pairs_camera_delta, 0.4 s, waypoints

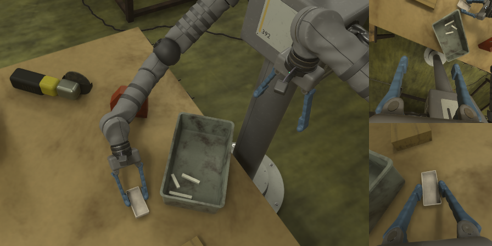R -162 250 1240, 26 95 18, -90 30 -30, 46. L 240 -36 928, -8 59 80, -68 -62 39, 124. Camera 1898, 8 -59 -80

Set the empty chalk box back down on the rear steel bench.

R: position x=+0 y=+0 z=+0 grip=+16
